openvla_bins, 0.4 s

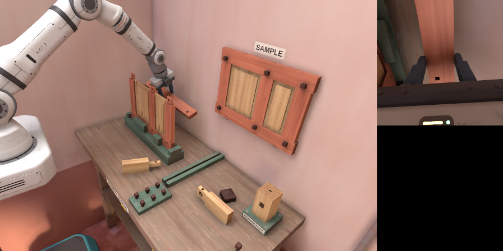R -110 -160 1231, 16 66 74, 75 -57 34, 50. Base. Camera 1503, 5 -85 -52

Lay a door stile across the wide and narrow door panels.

119 78 82 168 152 93 92 128 128 128
